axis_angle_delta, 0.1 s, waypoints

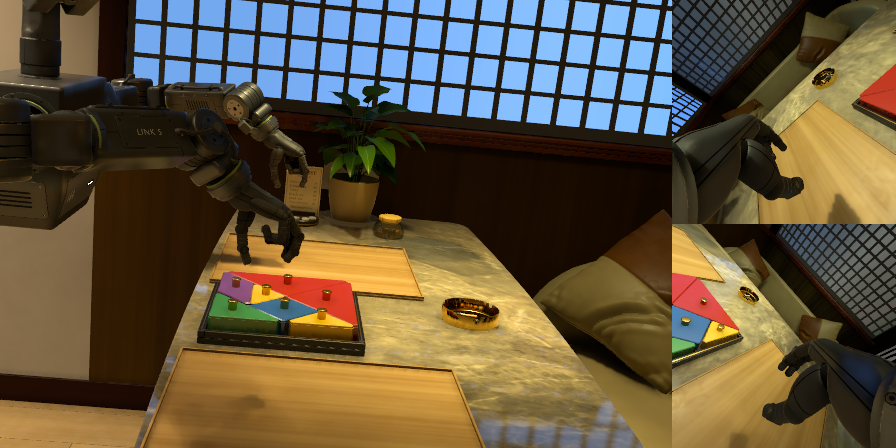R 458 -237 210, 9 4 -99, 96 27 10, 45, tips 13 10 105, 20 68 105, 6 68 105, -9 34 55, -18 33 50. L 471 380 201, 10 0 -99, -99 0 -10, 25, tips 12 -13 104, 13 -66 105, 5 -37 62, -8 -34 55, -18 -33 50. Base. Camera 504 -1380 539, 4 97 -23, 99 -2 10

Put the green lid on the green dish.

right position: 0.4 -1.2 -0.7; rotation: -0.66 -0.06 0.75 1.1; gripper: 4.5; thumb: 0.0 0.0 0.0; index: 0.0 0.0 0.1; middle: 0.0 0.0 0.0; ring: 0.0 0.0 -0.1; little: 0.0 0.0 0.0
left position: 0.0 0.0 0.0; gripper: 2.5; thumb: 0.0 0.0 0.0; index: 0.0 0.0 0.0; middle: 0.0 0.0 0.0; little: 0.0 0.0 0.0
base: 0.0 -0.1 0.0
